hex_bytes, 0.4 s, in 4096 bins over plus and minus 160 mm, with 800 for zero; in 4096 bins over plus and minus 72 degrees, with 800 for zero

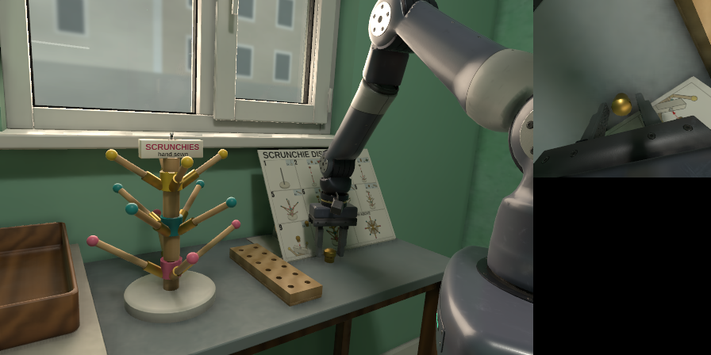R 176 330 849, 0 100 0, -98 0 -19, 47. Camera 357, 1 17 99, 100 -5 0

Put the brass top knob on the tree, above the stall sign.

7FF7F47FC800800800F65
